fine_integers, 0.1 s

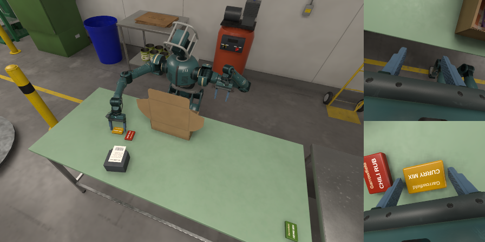R 695 -239 842, 38 9 -92, 21 -98 -1, 91. L 277 396 1012, 37 1 -93, 0 -100 -1, 70. Base. Camera 1320 473 1857, -64 -23 -74, -36 93 2
69469,-23945,84196,-30160,-3182,-6045,9100,27670,39599,101164,-30768,52,-5986,6985,0,0,0

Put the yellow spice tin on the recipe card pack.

69469,-23954,84221,-30159,-3177,-6052,5100,27679,39591,101152,-30768,51,-5987,6986,0,-7,-1
